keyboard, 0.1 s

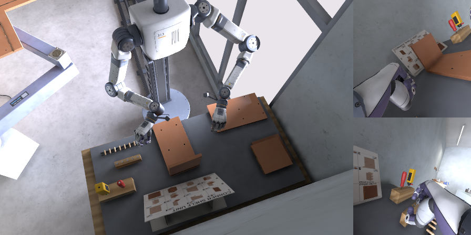R -182 1266 426, -9 71 -70, -63 -58 -51, 11, tips 17 28 107, 18 63 108, 6 44 74, -10 40 66, -22 39 60. L 213 1297 535, -18 84 -51, 12 54 83, 0, tips 21 -44 81, 18 -48 124, 6 -43 74, -11 -41 66, -22 -39 60. Base. Camera 1412, 0 90 43, 100 0 0

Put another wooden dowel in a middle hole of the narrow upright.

R> a12 f8 w8 k1 e7 l6 thumb 1 3 1 index 0 2 1 ring 0 -1 1 little 0 0 1 L> d2 f15 w2
